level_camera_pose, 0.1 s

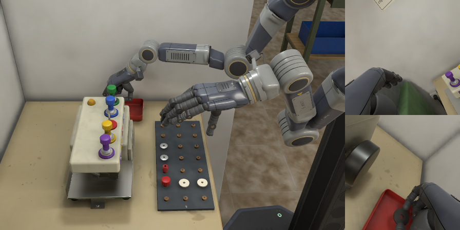R -166 843 1148, 0 100 0, -100 0 3, 14, tips 17 26 107, 18 67 108, 7 45 62, -10 42 56, -22 42 51. L 54 523 642, -47 88 -7, 87 47 13, 96, tips 15 12 123, 21 -106 124, 4 -106 125, -13 -107 122, -28 -104 102. Base. Camera 1661, 2 62 79, 100 -4 0
R458711537500600500400500503014t500500500i500500500m500500500r500500500l500500500 L514631410453588493587547513096t500500500i500500500m500500500r500500500l500500500 B500500500

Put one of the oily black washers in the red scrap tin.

R459711537500600500400500500000t501504498i501494498l501499500
